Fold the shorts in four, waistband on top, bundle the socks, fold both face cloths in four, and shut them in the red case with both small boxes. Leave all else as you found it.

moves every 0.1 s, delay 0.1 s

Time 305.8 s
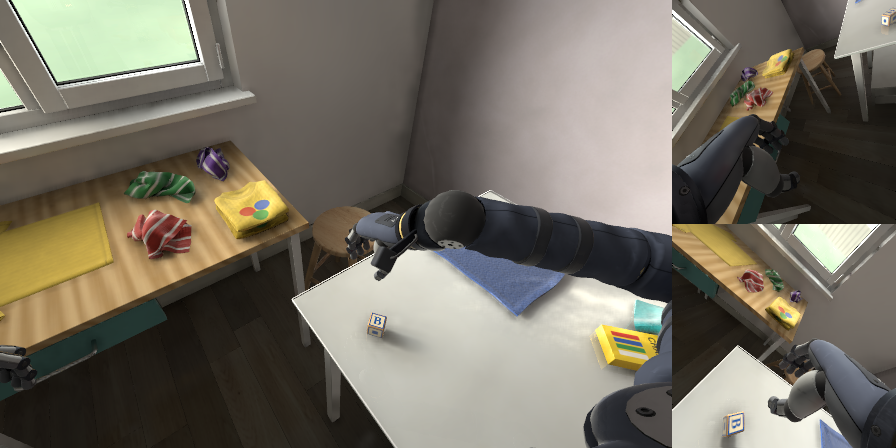C542 R514613344493599508437489577045t515516624i521577625m504577625r487578622l473579609e610575304 L392613284500600500481500402044t515483624i521423625m504424625r487423621l472421609e368556180 E478542

B505499431
B505499427
L501500501 B505499424
R501500500 B505499421
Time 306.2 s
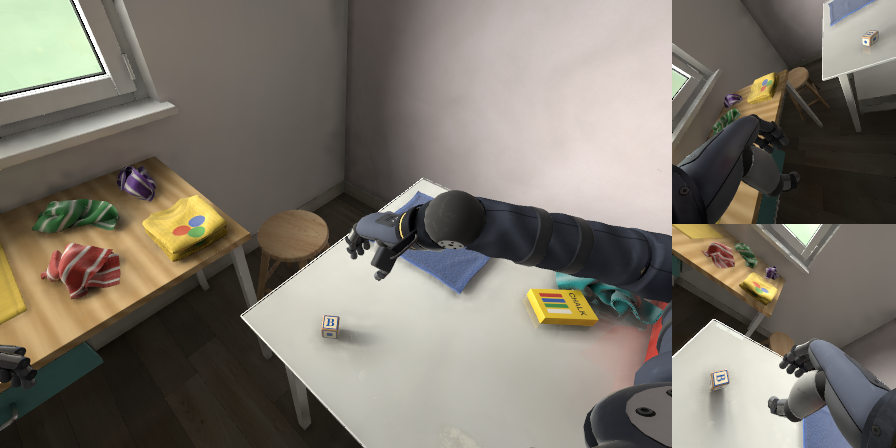C542 R514613343493599508437489577045t515516624i521577625m504577625r487578622l473579609e609575304 L392613283500600500481500402044t515483624i521423625m504424625r487423621l472421609e368556179 E478542

B506499419
B506499417
B506499415
B505499414
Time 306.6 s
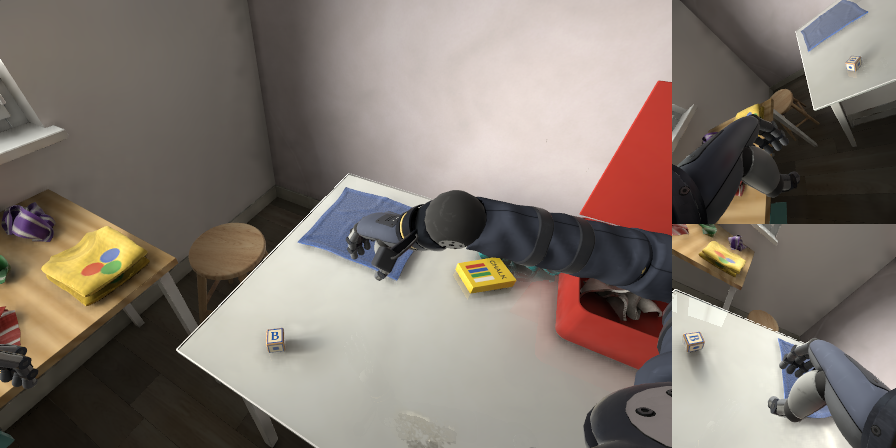C542 R514613344493599508437489577045t515516624i521577625m504577625r487578622l473579609e612575301 L392613284500600500481500402044t515483624i521423625m504424625r487423621l472421609e367556183 E478542

B505499413
B506499413
B506499413
B505499414
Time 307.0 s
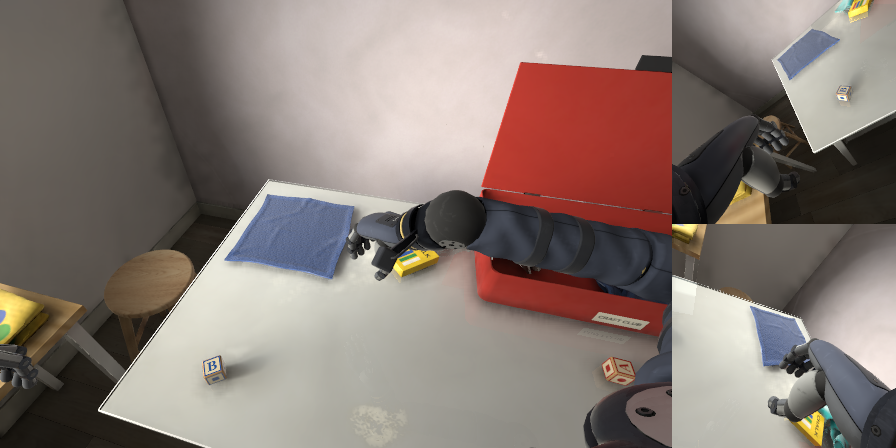C542 R514613344493599508437489577045t515516624i521577625m504577625r487578622l473579609e612575301 L392613284500600500481500402044t515483624i521423625m504424625r487423621l472421609e367556184 E478542

B505499416
B505499417
B505499419
B505499422
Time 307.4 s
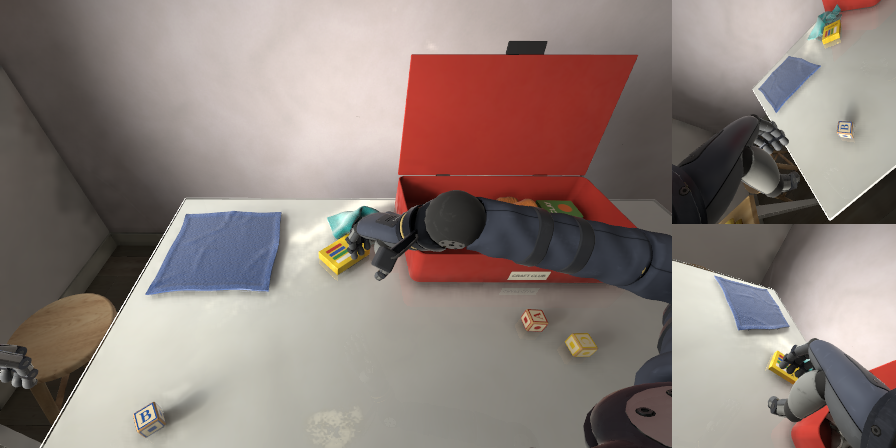C542 R514613344493599508437489577045t515516624i521577625m504577625r487578622l473579609e609575304 L392613284500600500481500402044t515483624i521423625m504424625r487423621l472421609e368556179 E478542

B505499425
B505499429
B504499432
B504499437
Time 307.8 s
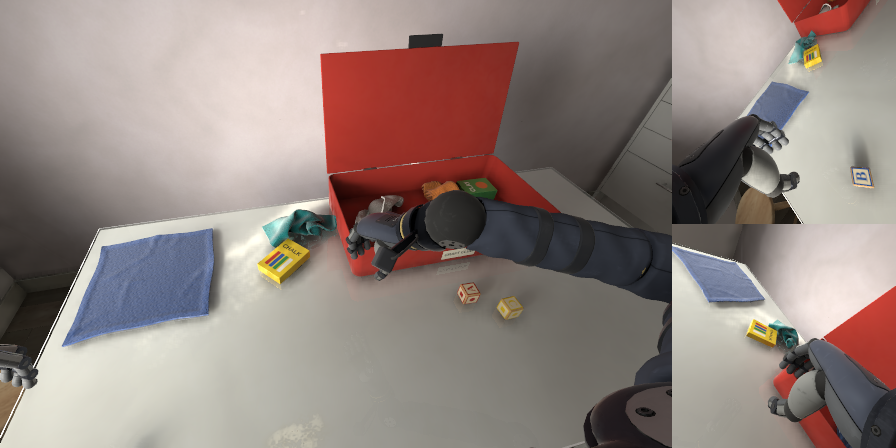C542 R514613343493599508437489577045t515516624i521577625m504577625r487578622l473579609e610575303 L392613284500600500481500402044t515483624i521423625m504424625r487423621l472421609e368556180 E478542

B503499441
B503499446
R499500500 L499500499 B503499451
B503499457
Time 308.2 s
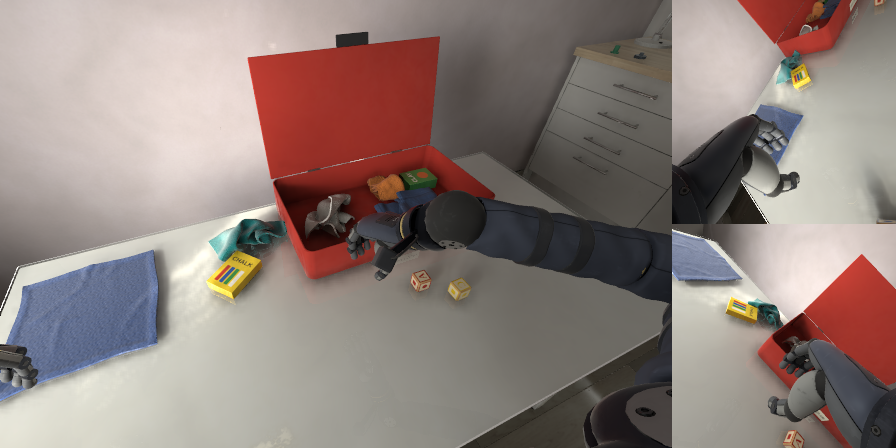C542 R514613343493599508437489577045t515516624i521577625m504577625r487578622l473579609e610575303 L392613284500600500481500402044t515483624i521423625m504424625r487423621l472421609e367556181 E478542

B502499463
B501499468
B501499474
L500499499 B501499480
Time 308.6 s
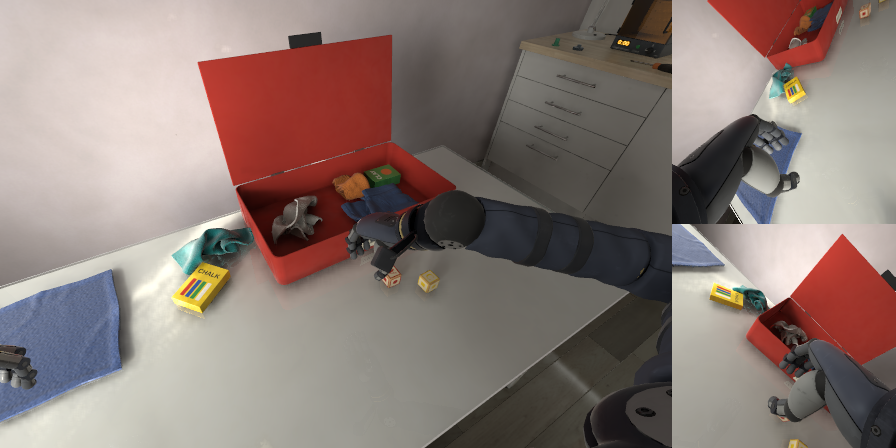C542 R514613344493599508437489577045t515516624i521577625m504577625r487578622l473579609e611575302 L392613283500600500481500402044t515483624i521423625m504424625r487423621l472421609e367556182 E478542

R499499500 B501499487
L499500499 B500499493
R499500500
hold
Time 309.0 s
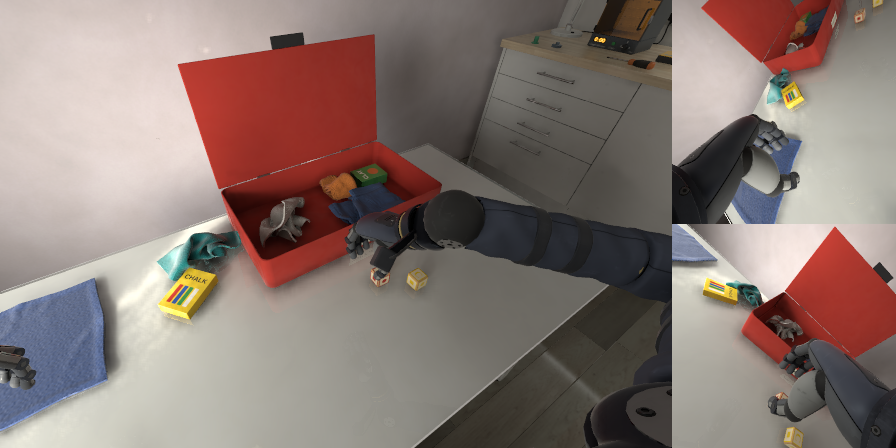C542 R514613343493599508437489577045t515516624i521577625m504577625r487578622l473579609e611576301 L392613283500600500481500402044t515483624i521423625m504424625r487423621l472421609e367556183 E478542

hold
R500500500
hold
R500500500500499500500
hold
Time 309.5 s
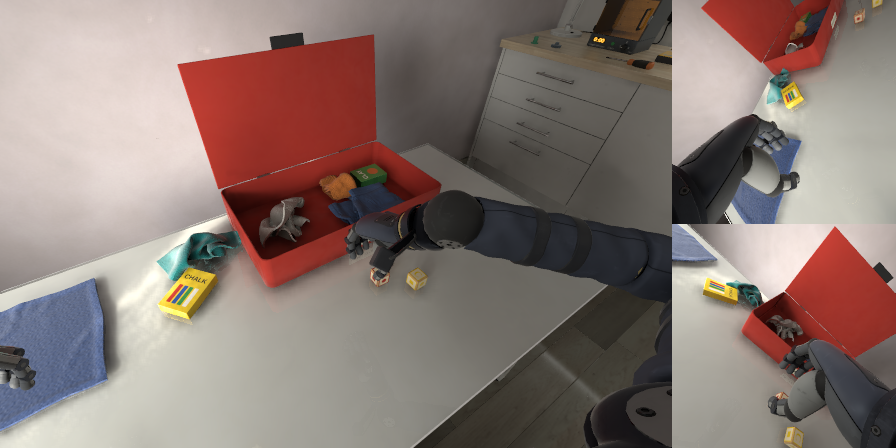C542 R514613344493599508437489577045t515516624i521577625m504577625r487578622l473579609e611576302 L392613283500600500481500402044t515483624i521423625m504424625r487423621l472421609e367556183 E478542

hold
B500500500
E510505
E534518
E563534
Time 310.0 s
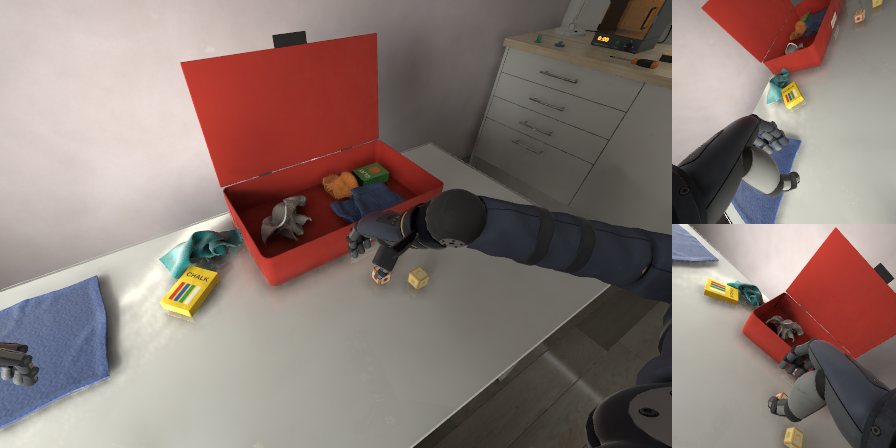C543 R516612343493599508438489578045t515516624i521577625m504577625r487578622l473579609e613575300 L393612285500600500479500402044t515483624i521423625m504424625r487423621l472421609e366556185 E479543

E580544
E577542
E552528
hold
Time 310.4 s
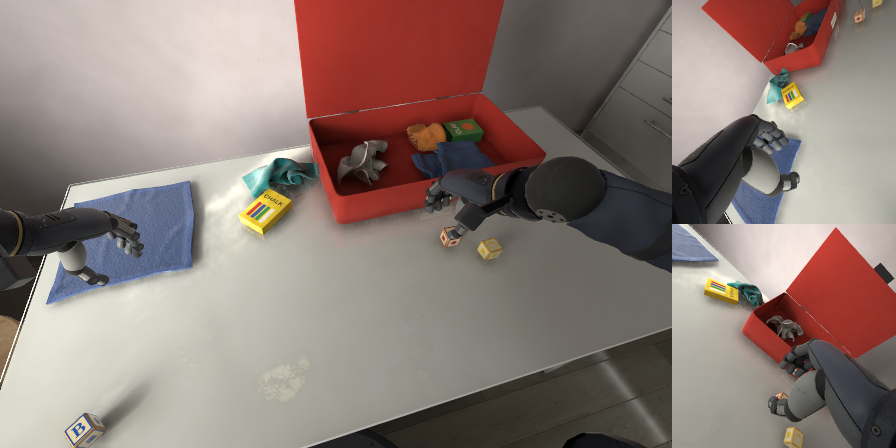C552 R551608335496599510464489593045t515516624i521577625m504577625r487578622l473579609e630571264 L416608316500600500451500413044t515483624i521423625m504424625r487423621l472421609e361552229 E497552

hold
hold
hold
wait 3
R500505500e500505500 L500505500e500505500
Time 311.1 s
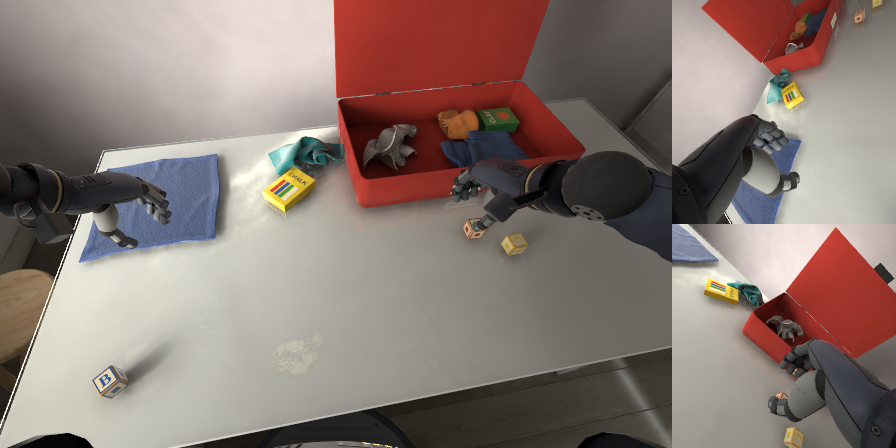C554 R557608332496599510470489595045t515516624i521577625m504577625r487578622l473579609e632571257 L421608322500600500446500416044t515483624i521423625m504424625r487423621l472421609e361551238 E500554

R500513500e500513500 L500513500e500513500
R500521500e500520500 L500521500e500520500
R500525500e500523499 L500525500e500522500
R500525500e500523499 L500525500e500522500
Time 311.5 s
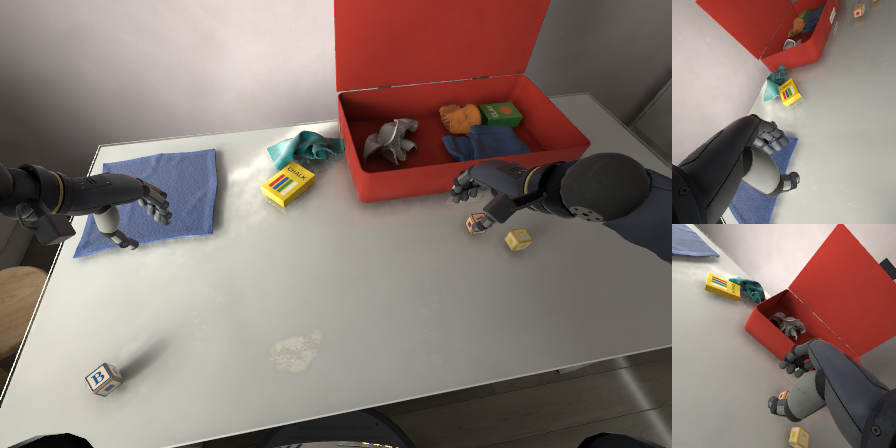C554 R557608332496599510470489595045t515516624i521577625m504577625r487578622l473579609e632570257 L421608322500600500446500416044t515483624i521423625m504424625r487423621l472421609e361550238 E500554

R500523500e500522500 L500523500e500522500
R500521500e500521500 L500521500e500522500
R500516500e500520501 L500516500e500521500
R500508500e500513501 L500508500e500513499
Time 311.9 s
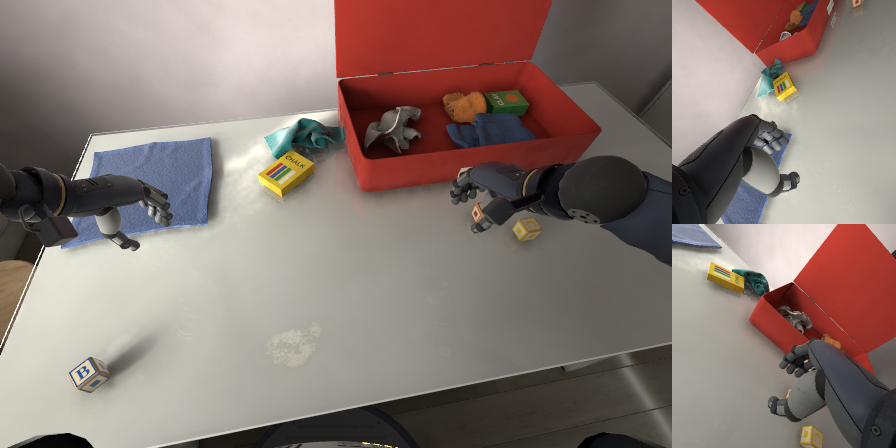C554 R557609332496599510470489595045t515516624i521577625m504577625r487578622l473579609e632570257 L421609322500600500446500416044t515483624i521423625m504424625r487423621l472421609e361550238 E500554

hold
hold
hold
hold
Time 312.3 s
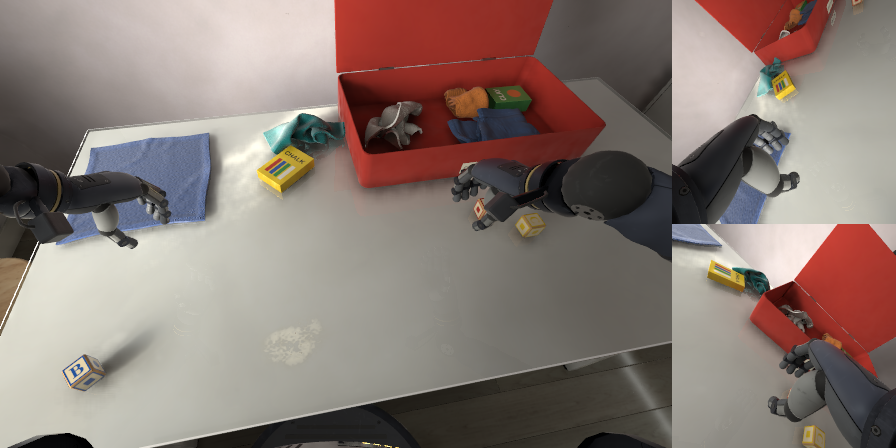C554 R557608333496599510470489595045t515516624i521577625m504577625r487578622l473579609e632571257 L421608322500600500446500416044t515483624i521423625m504424625r487423621l472421609e361551238 E500554

L502500505t500499500i500501500m500501500r500501500l500501500
L504499510
L507498516501500499500
L508497521
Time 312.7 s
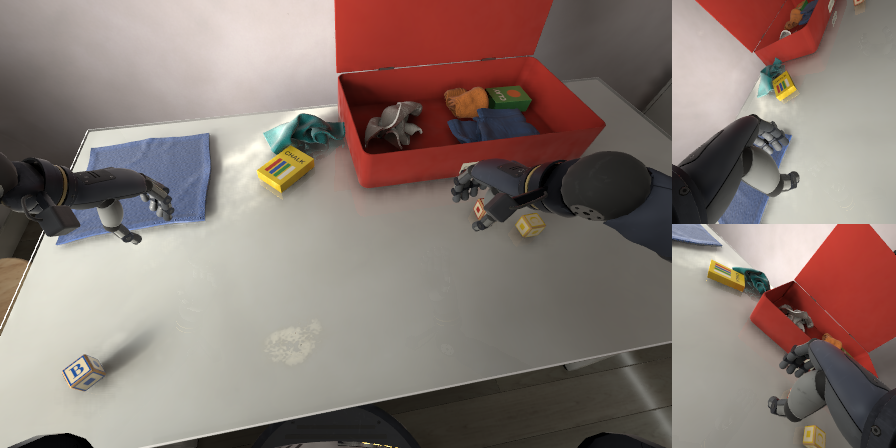C554 R557608332496599510470489595045t515516624i521577625m504577625r487578622l473579609e632571257 L422607325500600500446500416042t515482624i521424625m504425625r487424622l472422609e361552240 E500554

L511497527501499500500
L513497532502499500500
L515497538502499499500
L517498542502499498500
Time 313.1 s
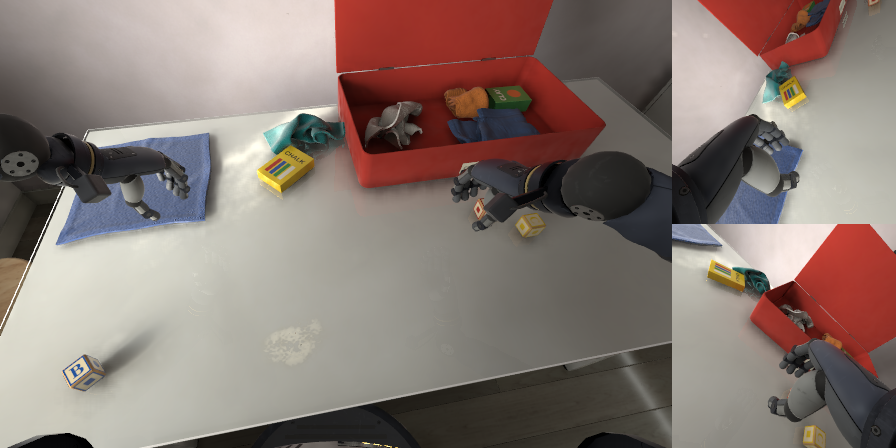C554 R557608332496599510470489595045t515516624i521577625m504577625r487578622l473579609e632571257 L427606337501600502447502415042t515482624i521424625m504425625r487424622l472422609e363558251 E500554

L518498544503499499500e516513539
L518499544503499499500e518510538
L518499543502499499500e521509538
L519500543502499499500e523510536
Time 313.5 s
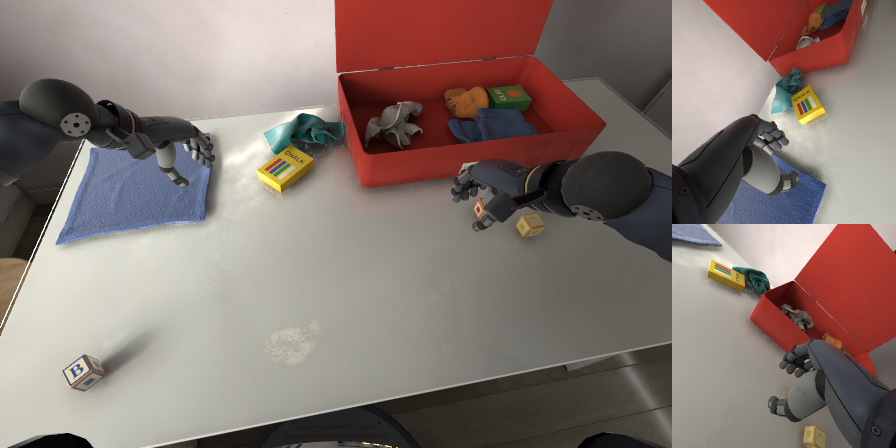C554 R557608332496599510470489595045t515516624i521577625m504577625r487578622l473579609e632571257 L434605353503600504448505415042t515482624i521424625m504425625r487424622l472422609e370563268 E500554

L519500544503499499500e524507534
L519501545
L521503547
L523505549
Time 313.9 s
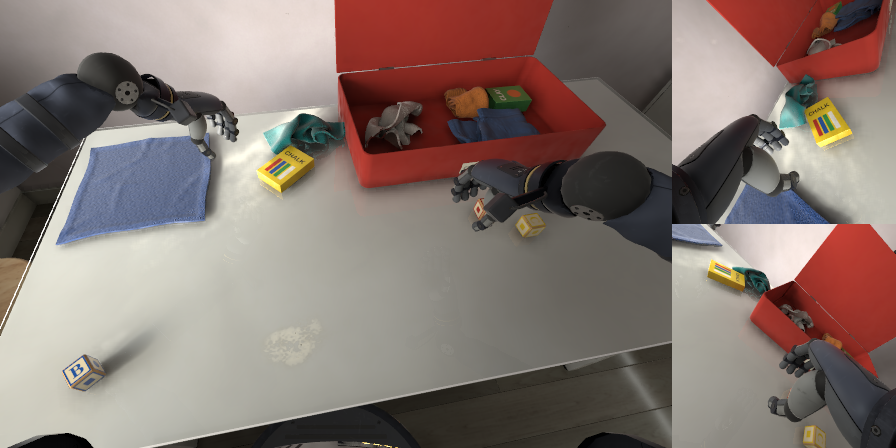C554 R557608332496599510470489595045t515516624i521577625m504577625r487578622l473579609e632571257 L443606375505600507449508414042t515482624i521424625m504425625r487424622l472422609e381567284 E500554

L523508550
L522511549
L520513544
L518515538
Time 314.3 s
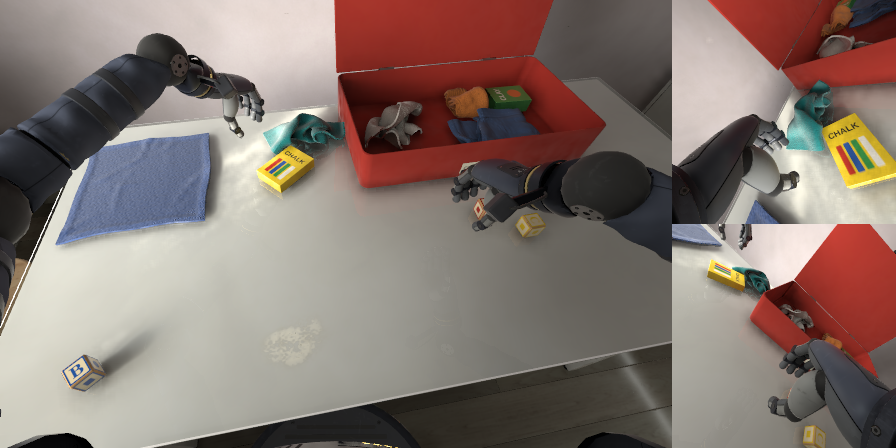C554 R557608332496599510470489595045t515516624i521577625m504577625r487578622l473579609e632571257 L452609393504600506449508414042t515482624i521424625m504425625r487424622l472422609e400569299 E500554

L512516528
L507518518
L503521511
L502523507
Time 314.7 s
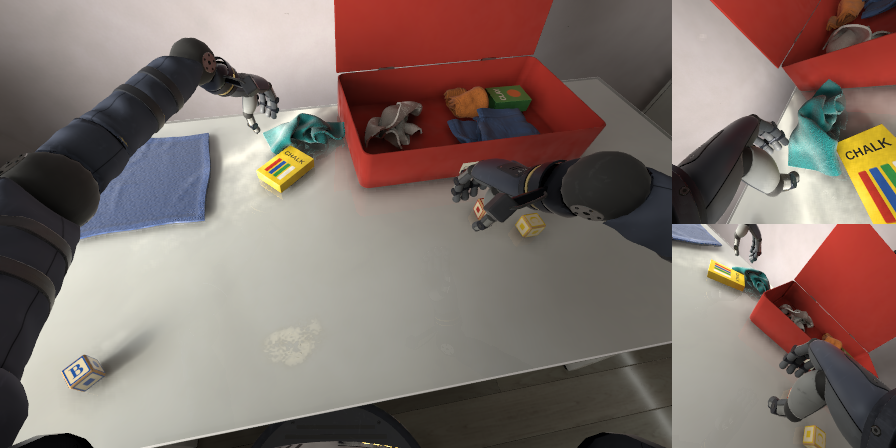C554 R557608332496599510470489595045t515516624i521577625m504577625r487578622l473579609e632571257 L458617406504600507449508414042t515482624i521424625m504425625r487424622l472422609e416570307 E500554

L501520504
L500515502
L499508501
hold
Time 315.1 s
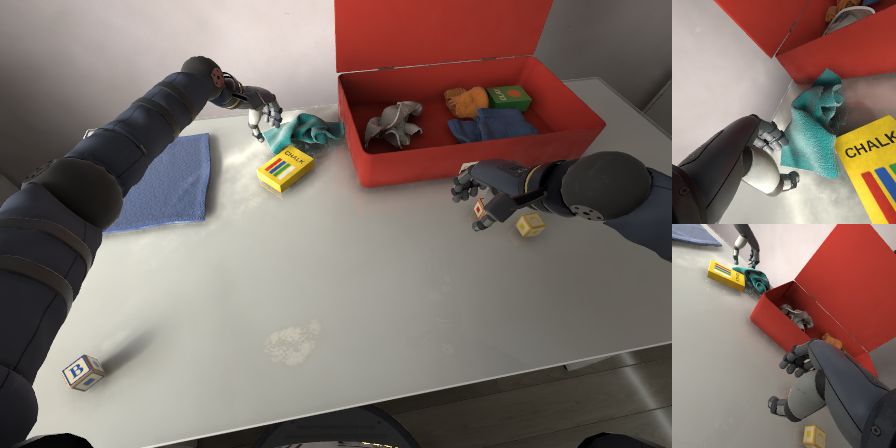C554 R557608332496599510470489595045t515516624i521577625m504577625r487578622l473579609e632571257 L458625408504600507449508414042t515482624i521424625m504425625r487424622l472422609e421573308 E500554

hold
hold
hold
hold
L500499500
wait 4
L500502500
L500503500
